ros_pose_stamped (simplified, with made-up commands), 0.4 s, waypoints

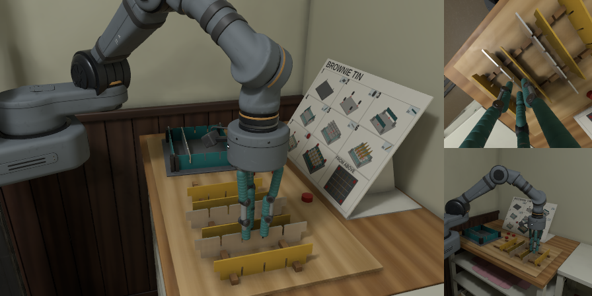R 344 -434 60, -1 0 -100, 30 95 0, 25. Base. Camera -9 -873 470, 50 77 -41, 84 -54 0
pose: {position: {x: 0.3437, y: -0.4340, z: 0.0600}, orientation: {x: -0.153, y: -0.988, z: 0.000, w: 0.004}}
gripper: {position: 0.0246}
base: {forward: 0.0000, left: 0.0000, turn_left: 0.000}

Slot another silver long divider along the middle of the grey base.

pose: {position: {x: 0.3435, y: -0.4344, z: 0.0446}, orientation: {x: -0.153, y: -0.988, z: 0.000, w: 0.004}}
gripper: {position: 0.0000}
